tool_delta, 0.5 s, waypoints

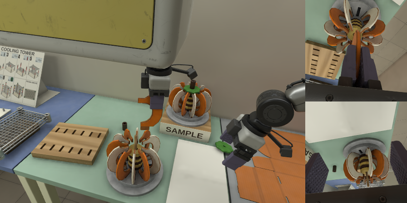R 247 381 377, -33 94 9, -26 0 -97, 94. L 27 284 459, 0 100 0, 6 0 -100, 6. Base. Camera 577, 3 52 86, 100 -6 0

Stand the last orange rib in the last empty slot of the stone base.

R499501501500500500500 L520512630500500508494 B500500500
